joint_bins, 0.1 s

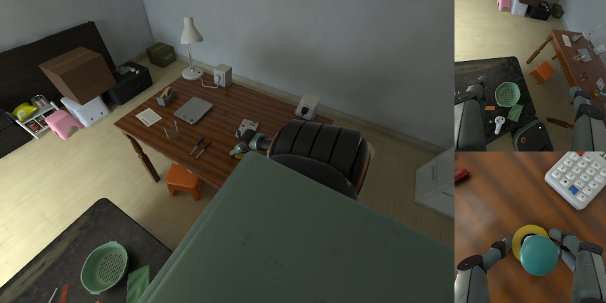R joints -16 44 73 -150 41 -59, 370 -612 785, 31 -29 -90, -55 -83 8, 57, tips 0 -36 145, 12 38 147, -12 38 147. L joints 28 23 87 56 -85 79, 640 257 1092, 45 -54 -71, -38 -84 40, 126, tips 0 75 145, 12 -74 147, -12 -74 147. Torso joints 845. Camera 94 -63 1598, 33 -50 -80, -84 -54 0

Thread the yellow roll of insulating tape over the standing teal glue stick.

128 128 127 128 128 127 86 128 128 128 128 128 128 128 128 128 128 128 128 128 128 128 255 128 128 128 128 128 128 128 128 128 128
